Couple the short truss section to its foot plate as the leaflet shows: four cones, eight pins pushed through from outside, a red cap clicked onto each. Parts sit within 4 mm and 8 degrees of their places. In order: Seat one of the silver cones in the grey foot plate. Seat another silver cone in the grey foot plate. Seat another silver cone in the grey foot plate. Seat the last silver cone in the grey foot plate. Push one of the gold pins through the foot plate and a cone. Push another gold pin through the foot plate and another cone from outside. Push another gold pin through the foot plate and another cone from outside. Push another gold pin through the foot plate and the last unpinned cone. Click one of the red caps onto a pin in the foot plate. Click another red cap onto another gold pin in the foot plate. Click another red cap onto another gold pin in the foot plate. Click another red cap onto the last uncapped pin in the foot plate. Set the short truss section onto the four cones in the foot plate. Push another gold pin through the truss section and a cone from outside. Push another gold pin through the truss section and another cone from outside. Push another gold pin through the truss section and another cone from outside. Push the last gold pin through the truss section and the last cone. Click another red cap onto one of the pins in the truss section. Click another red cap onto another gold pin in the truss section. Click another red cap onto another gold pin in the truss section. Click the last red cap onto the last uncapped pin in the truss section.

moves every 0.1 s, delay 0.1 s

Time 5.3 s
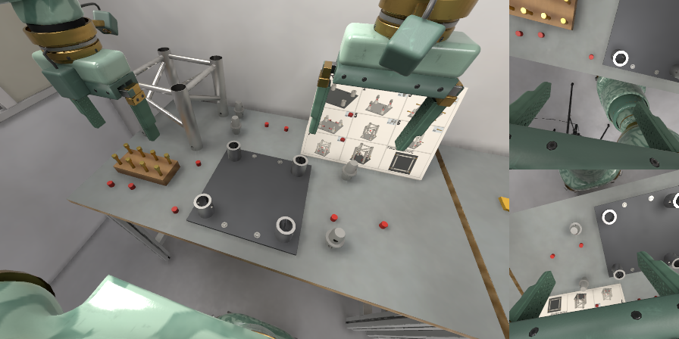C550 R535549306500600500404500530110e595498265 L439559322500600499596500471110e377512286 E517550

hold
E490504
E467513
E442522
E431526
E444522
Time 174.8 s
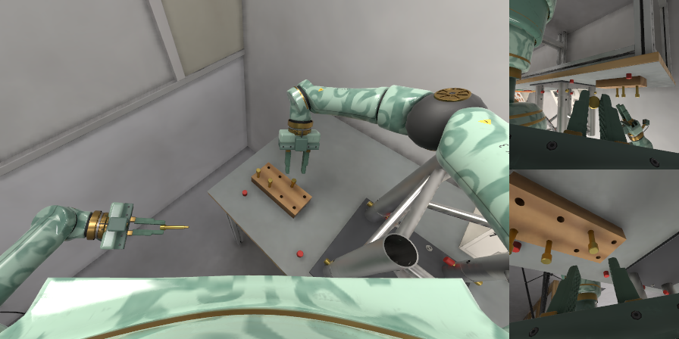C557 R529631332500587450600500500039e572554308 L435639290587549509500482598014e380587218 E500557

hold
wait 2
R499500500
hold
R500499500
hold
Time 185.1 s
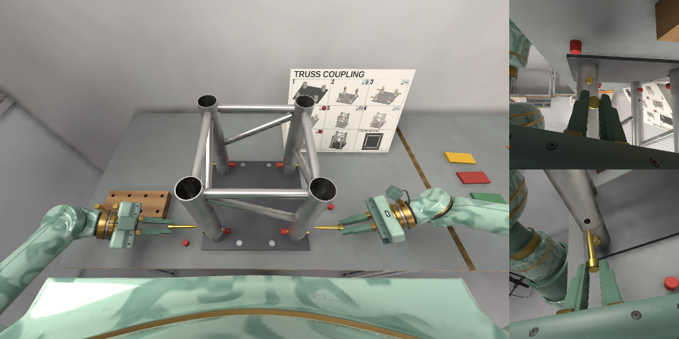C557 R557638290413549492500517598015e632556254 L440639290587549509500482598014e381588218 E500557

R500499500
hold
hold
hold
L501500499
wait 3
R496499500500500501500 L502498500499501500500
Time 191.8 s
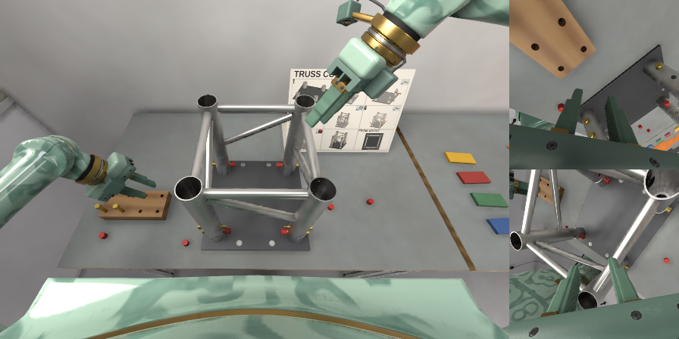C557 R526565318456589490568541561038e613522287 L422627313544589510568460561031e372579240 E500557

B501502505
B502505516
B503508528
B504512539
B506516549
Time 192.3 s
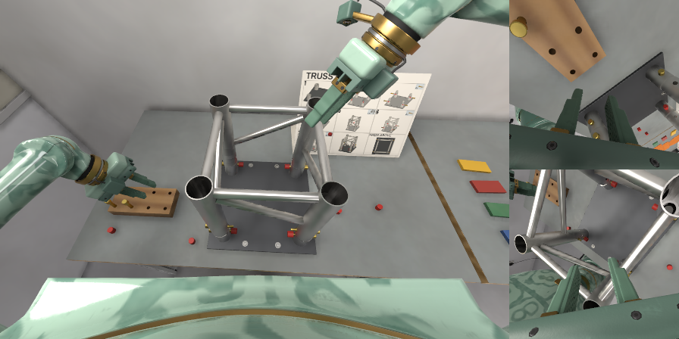C557 R526565318455589490568541561038e613522287 L422627313543590510568460561031e372579240 E500557

B507518557
B507521566
B508523573
B508524576
B508525578
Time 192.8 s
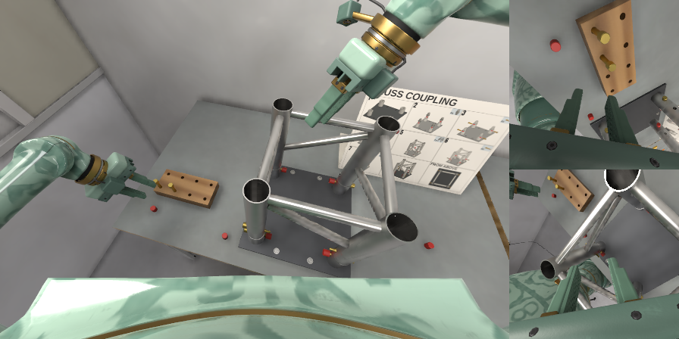C557 R526565318455589490568541561038e617522283 L422627313544589510568460561031e374579243 E500557

B509526581
B509526580
B508525576
B508523572
B507520564
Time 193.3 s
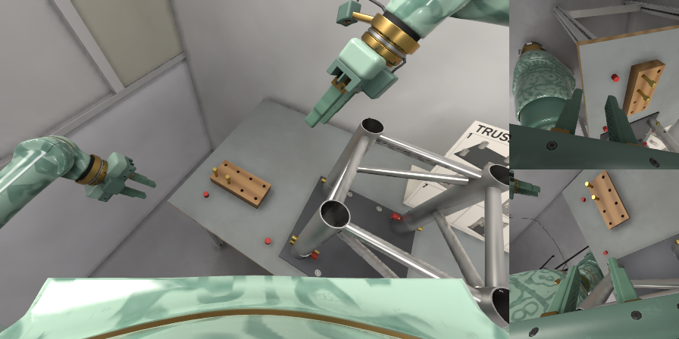C557 R526565318456589490568541561038e616522284 L423627313544589510568460561031e374579243 E500557

B507518558
B506516549
B504512538
B503508526
B502505515
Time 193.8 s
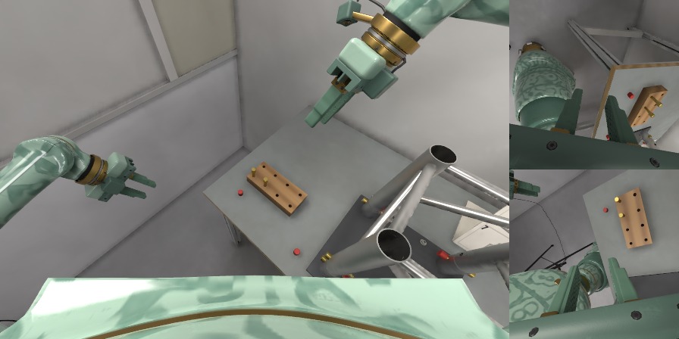C557 R526565318456589490568541561038e614522287 L423627313544589510568460561031e373579240 E500557

hold
hold
hold
hold
hold
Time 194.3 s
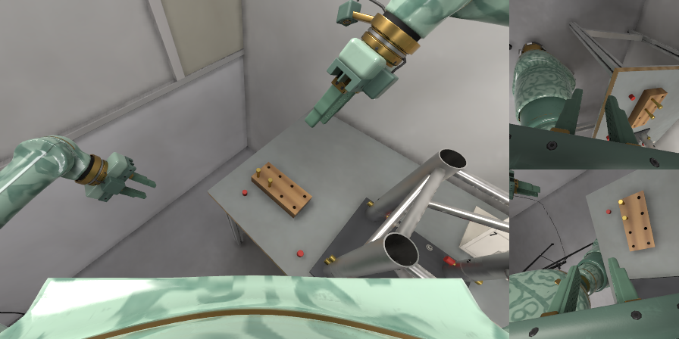C557 R526565318455589490568541561038e613522287 L422627313544589510568460561031e372579240 E500557

R498507502
R496516504498501499500
R493530507494505497500
R490542509490510495500
R488550510485515491500
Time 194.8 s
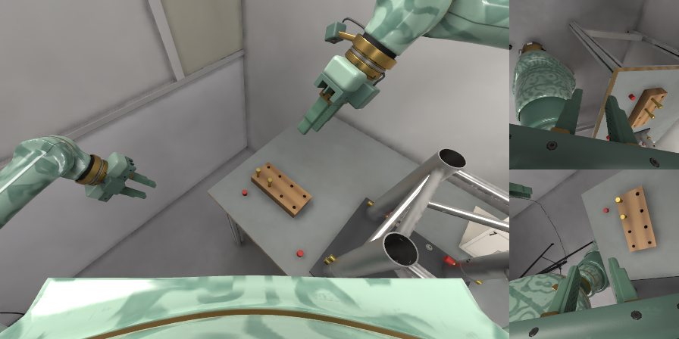C557 R522580322459590484576543549038e609527292 L423627313543589510568460561031e372579240 E500557

R488552510481519488500
R489549510480521485500
R489548509480523483500
R490546509481523482500
R490546509483522481500
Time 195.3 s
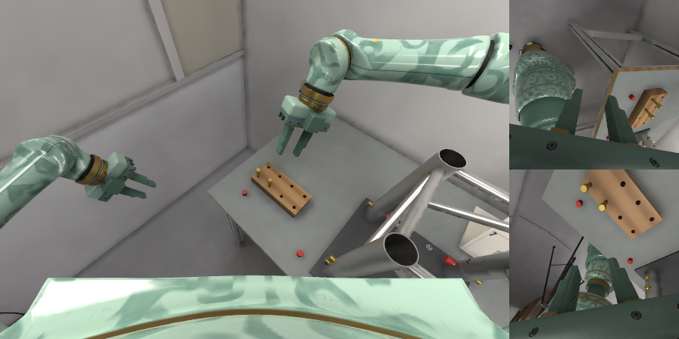C557 R517604326474590465595530505038e590537305 L423627313543590510568460561031e372579240 E500557

R489547509485520481500
R489548510487517483500
R490543510492512487500
R491536508496508492500
R494526506498504496500
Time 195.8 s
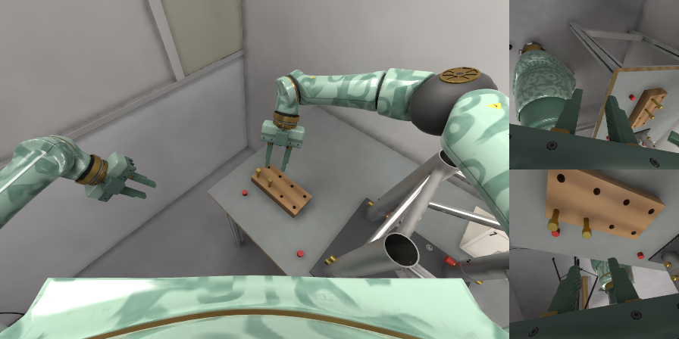C557 R512627331486587452597502476038e566550310 L423627313543589510568460561031e372579240 E500557

R496516504500502498500
R498507502
hold
hold
hold
R500507498
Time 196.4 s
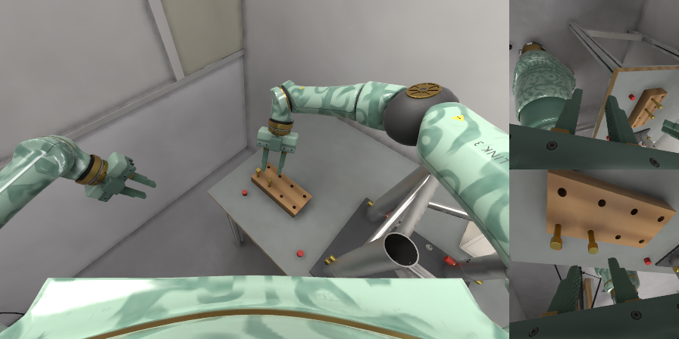C557 R511631332487587452597500474038e562553309 L422627313544589510568460561031e372579240 E500557

R500515495500500501500
R500520494
R499519494
R499514496
R499509497
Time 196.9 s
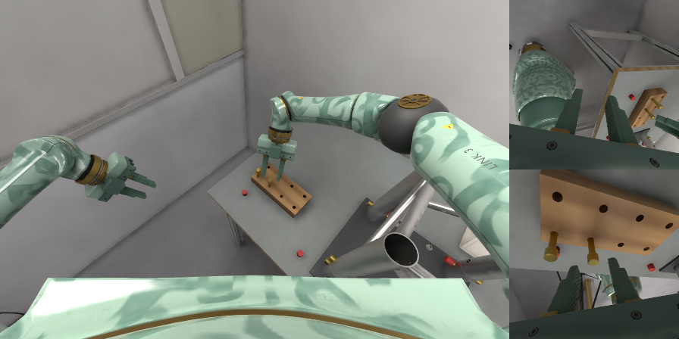C557 R510639329486586452597501474038e561559308 L423627313544589510568460561031e372579240 E500557

R500504499
hold
hold
R500500499500500500462
hold
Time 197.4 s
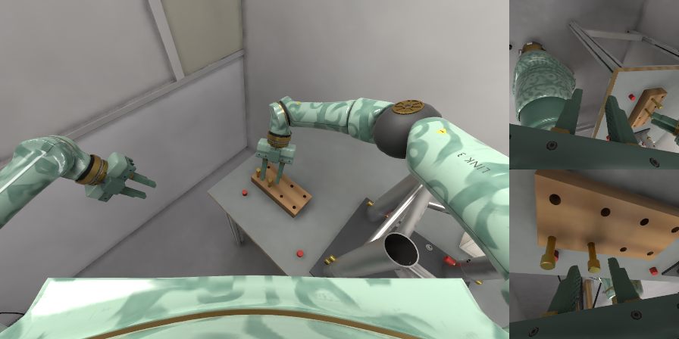C557 R510641329486587452597501474038e561560308 L423627313544589510568460561031e372579240 E500557

hold
hold
hold
hold
R501492500 L507500502500500500507
R501484500 L517500504501501500500
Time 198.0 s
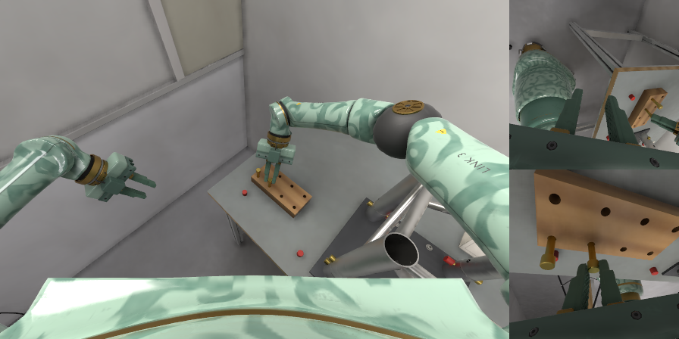C557 R510639329486587452597501474015e561559308 L425627314544589510568460561038e373579241 E500557

R500476500 L531501509505505502500
R500472500 L543502513509510503500e523525520
R502471500501499501500 L551503516513516505500e530530523
R505472502503496504500 L553503517518520508500e534529523
R513473506508491509500 L552502516520523510500e535525522
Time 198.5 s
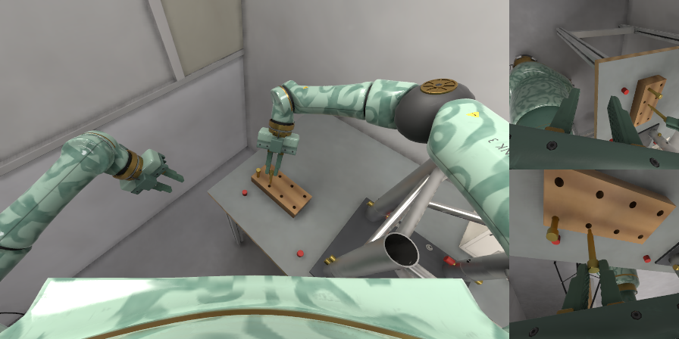C557 R511626330486588454597504476015e569550309 L446629321540590517583457536038e385591251 E500557

R519475510514486514500 L548501515520524511500e534521520
R522478513518482517500 L546501515520525512500e534518519
R523481513520480517500 L545502515520525513500
R522482513522479516500 L546502515519525514500
R521483512524479515500 L548502515518524515500
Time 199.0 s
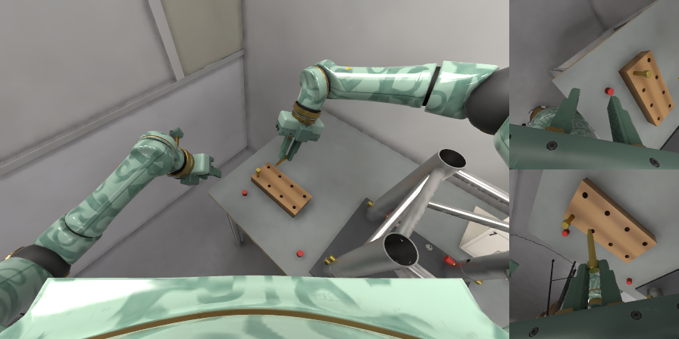C557 R522615336471593477593533515015e591542304 L471631329531589532595474481038e404600263 E500557

R520481513524479513500 L550502515516521514500
R521480513524480510500 L550503515514518512500
R521479512521483508500 L545502513510513509500
R520480510516487505500 L536502510506508506500
R516484507510492503500 L525501507
